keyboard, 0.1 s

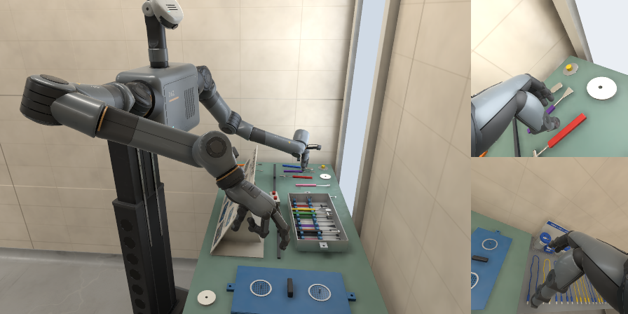R 49 462 617, 0 100 1, 89 0 -45, 96, tips 17 -13 122, 29 106 123, 6 107 125, -13 40 66. L 353 757 1585, 0 100 -1, -28 0 -96, 36, tips 16 -21 124, 26 -73 125, 6 -73 125, -13 -40 67. Base. Camera 810, 0 40 91, 100 1 0

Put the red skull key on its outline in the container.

L> a3 f3 s10 q1
